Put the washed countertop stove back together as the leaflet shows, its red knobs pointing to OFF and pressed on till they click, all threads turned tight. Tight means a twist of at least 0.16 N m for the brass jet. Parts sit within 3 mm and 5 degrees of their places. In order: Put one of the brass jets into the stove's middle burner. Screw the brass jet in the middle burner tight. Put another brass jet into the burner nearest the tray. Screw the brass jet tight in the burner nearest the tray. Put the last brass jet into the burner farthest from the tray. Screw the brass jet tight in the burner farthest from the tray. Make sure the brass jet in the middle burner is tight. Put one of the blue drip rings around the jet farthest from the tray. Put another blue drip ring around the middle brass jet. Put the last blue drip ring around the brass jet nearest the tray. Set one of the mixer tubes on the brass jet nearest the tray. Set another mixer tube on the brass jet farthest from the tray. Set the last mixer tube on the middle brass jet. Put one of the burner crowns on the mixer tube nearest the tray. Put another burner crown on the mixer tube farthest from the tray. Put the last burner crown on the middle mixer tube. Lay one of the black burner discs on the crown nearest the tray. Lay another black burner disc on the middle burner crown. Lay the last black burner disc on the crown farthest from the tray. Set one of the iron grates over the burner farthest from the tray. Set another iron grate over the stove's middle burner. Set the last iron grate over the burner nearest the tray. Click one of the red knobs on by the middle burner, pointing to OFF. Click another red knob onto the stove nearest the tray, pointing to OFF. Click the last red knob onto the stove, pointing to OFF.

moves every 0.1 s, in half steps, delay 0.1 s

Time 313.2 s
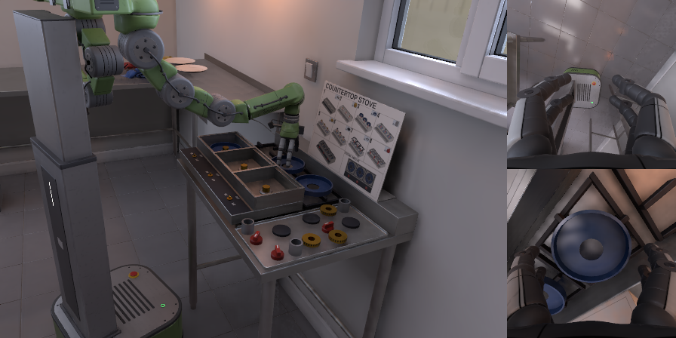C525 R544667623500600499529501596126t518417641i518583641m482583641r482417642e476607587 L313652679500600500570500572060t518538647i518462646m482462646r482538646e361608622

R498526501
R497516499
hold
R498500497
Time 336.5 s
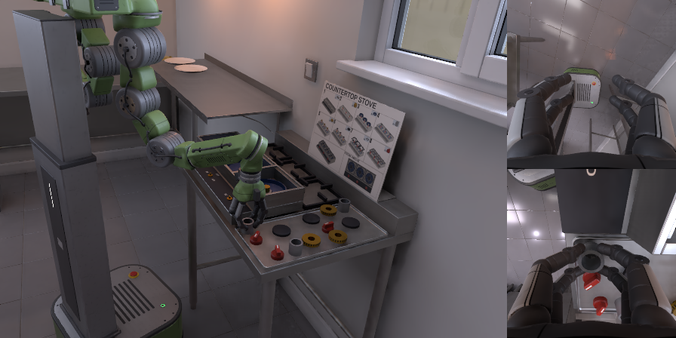C525 R505673515500600500588500547015t519484645i518515646m482515645r482484645e438629549 L313652679500600500570500572060t518538647i518462646m482462646r482538646e361608622

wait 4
R499488503
R499474503
R501448504
R501428509500498500500
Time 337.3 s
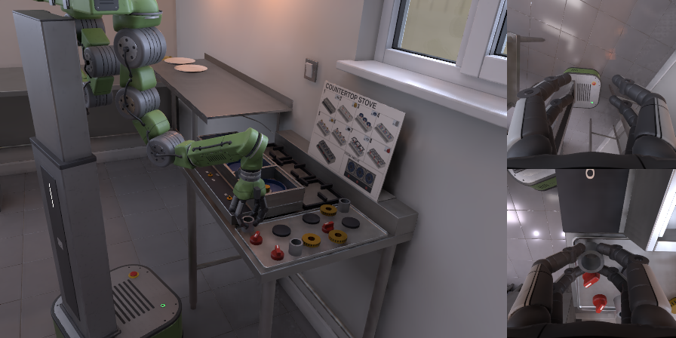C525 R505669516500600500588500547015t519484645i518515646m482515645r482484645e439627548 L313652679500600500570500572060t518538647i518462646m482462646r482538646e361608622

R506412520500492500500
R512406535500488500500
R519414557500482500500
R522428577501476502500
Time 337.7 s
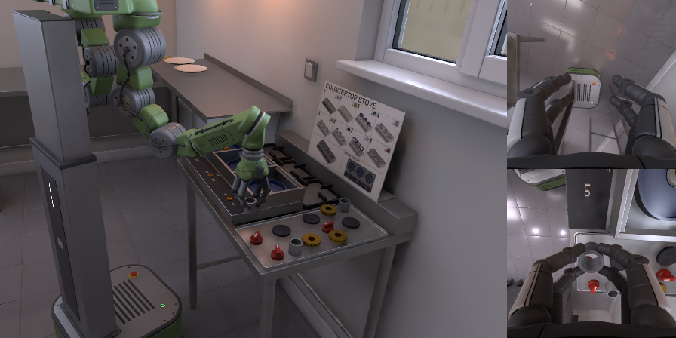C525 R507652521501600499585500553015t519484645i518515646m482515645r482484645e441616549 L313652679500600500570500572060t518538647i518462646m482462646r482538646e361608622

R527450590501472502500
R531468597500470500500
R533488600502470499500
R533500600502468499500
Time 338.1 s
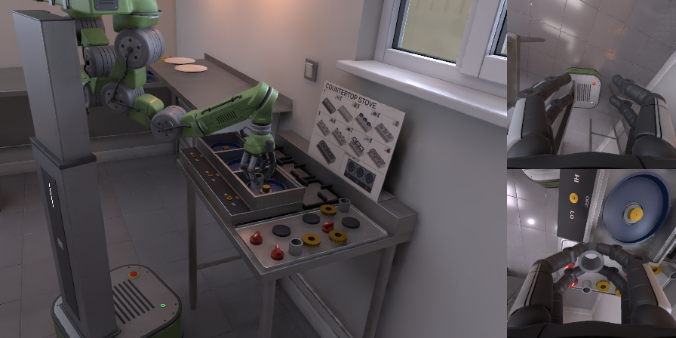C525 R513642540500600499573501569015t519484645i518515646m482514645r482484645e443608554 L313652679500600500570500572060t518538647i518462646m482462646r482538646e361608622

R532518594503470501500
R527532583502474499500
R517546558502482499500
R511554534502488499500
